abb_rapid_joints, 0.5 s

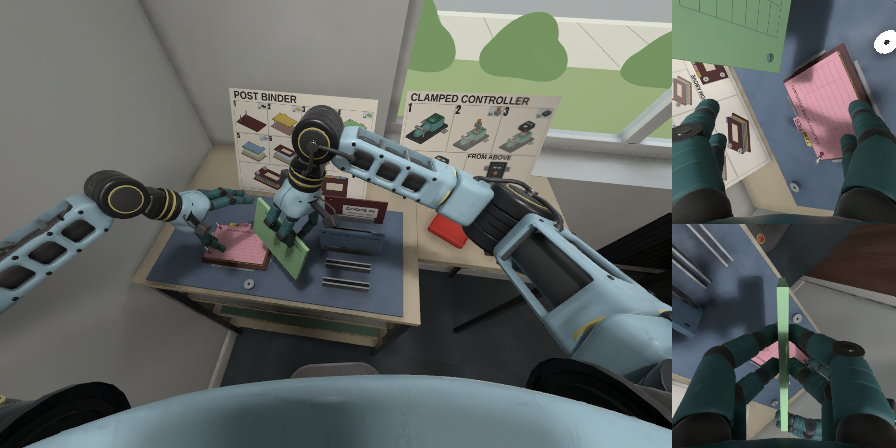R joints 63 12 -67 94 -100 91 125, 389 83 212, -20 33 -92, -62 69 38, 1, tips 19 -9 130, 19 8 130, -19 8 130, -19 -9 131. L joints 19 68 -30 116 80 -59 -12, 466 233 156, 31 -46 -83, -64 55 -54, 112, tips 19 66 131, 19 -66 131, -19 -66 131, -19 66 131. Torso joints 821. Base. Camera 124 -1 650, 54 -3 -84, -5 -100 0
T_ROB_R: MoveAbsJ [63.2,11.8,-67.0,94.3,-99.7,91.2,124.7], vmax, fine, tool0;
T_ROB_R: g_MoveTo 1.1;
T_ROB_R: Set_thumb [18.6,-9.3,129.8];
T_ROB_R: Set_index [18.6,8.0,130.3];
T_ROB_R: Set_middle [-18.6,8.0,130.2];
T_ROB_R: Set_ring [-18.6,-9.3,130.5];
T_ROB_L: MoveAbsJ [18.8,68.1,-30.2,115.7,80.4,-59.3,-11.8], vmax, fine, tool0;
T_ROB_L: g_MoveTo 111.7;
T_ROB_L: Set_thumb [18.7,66.1,131.5];
T_ROB_L: Set_index [18.6,-65.9,131.2];
T_ROB_L: Set_middle [-18.6,-66.3,130.9];
T_ROB_L: Set_ring [-18.6,66.3,131.4];
Set_torso [821.4];
Set_base [0.0,0.0,0.0];

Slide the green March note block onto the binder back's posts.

T_ROB_R: MoveAbsJ [56.4,16.7,-61.9,93.5,-98.9,82.4,134.7], vmax, fine, tool0;
T_ROB_R: g_MoveTo 0.0;
T_ROB_R: Set_thumb [18.6,14.6,115.7];
T_ROB_R: Set_index [18.6,-27.2,104.6];
T_ROB_R: Set_middle [-18.6,-25.6,105.1];
T_ROB_R: Set_ring [-18.6,26.5,104.4];
T_ROB_L: MoveAbsJ [9.5,69.6,-22.0,115.2,102.6,-49.3,-45.1], vmax, fine, tool0;
T_ROB_L: Set_ring [-18.6,65.8,131.4];
Set_base [0.0,-0.1,0.0];
